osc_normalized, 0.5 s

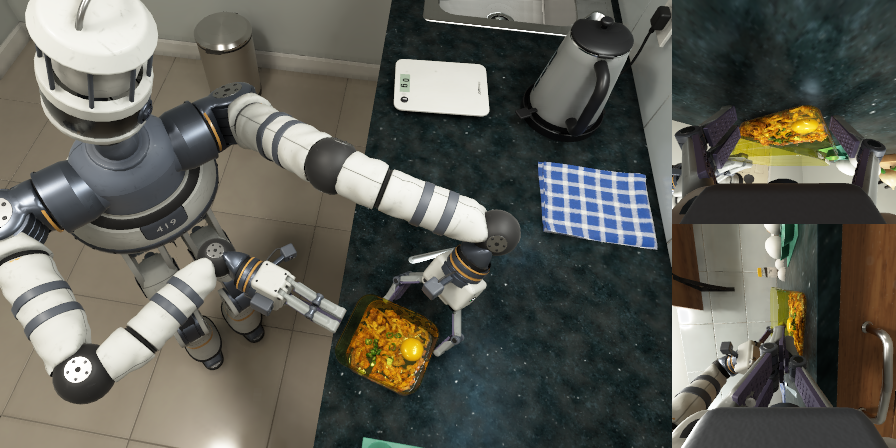R 449 151 952, 87 47 -13, -11 -6 -99, 0. L 535 268 930, 1 -54 -84, 100 2 -1, 110. Camera 693 -20 1766, -42 30 -86, 58 81 0

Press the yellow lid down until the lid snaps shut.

[0.040, 0.033, -0.001, -0.012, 0.008, 0.000, 1.00, 0.000, 0.000, 0.000, 0.000, 0.000, 0.000, -0.84]
